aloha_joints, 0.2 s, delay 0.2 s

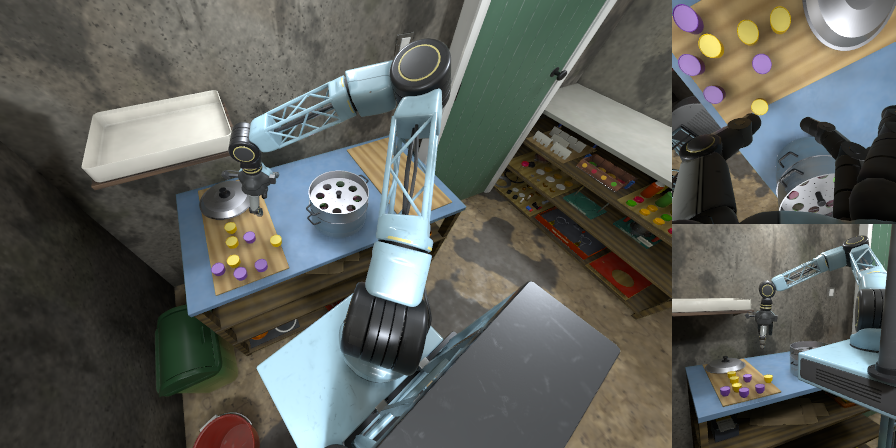R joints 55 59 76 117 -75 61 98, 671 -21 216, 15 -1 -99, 74 -67 12, 53, tips 0 -44 176, 30 124 158, 0 33 177, -30 124 157. Torso joints 552. Camera -1 157 926, 48 -37 -80, -61 -79 0
[0.965, 1.036, 1.326, 2.046, -1.306, 1.062, 1.718, 0.35, 0.000, -0.044, 0.176, 0.030, 0.124, 0.158, 0.000, 0.033, 0.177, -0.030, 0.124, 0.157, 0.552]

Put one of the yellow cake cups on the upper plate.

[0.871, 1.091, 1.343, 2.000, -1.318, 1.085, 1.468, 0.34, 0.000, -0.039, 0.176, 0.030, 0.125, 0.156, 0.000, 0.037, 0.178, -0.030, 0.125, 0.157, 0.552]
